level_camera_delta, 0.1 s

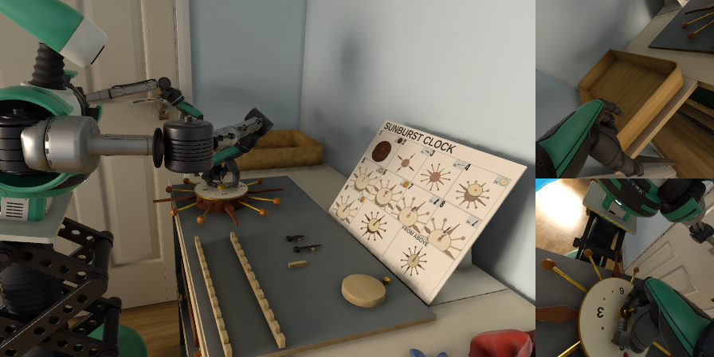R -123 402 1004, 0 100 0, -99 0 14, 12, tips 17 25 106, 18 62 108, 7 43 74, -10 40 66, -21 39 60. L -286 361 1459, -1 100 0, -100 -1 -5, 62, tips 15 6 124, 15 -99 125, 6 -43 74, -10 -40 66, -22 -39 60. Base. Camera 457, 1 34 94, 100 -3 0

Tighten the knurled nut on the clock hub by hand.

R501500500500500500488t502515494i503487492m500500498r500500498l501500498 L500500500500500500501t501499500i500500500m499500500r500500500l500500500 B500500500
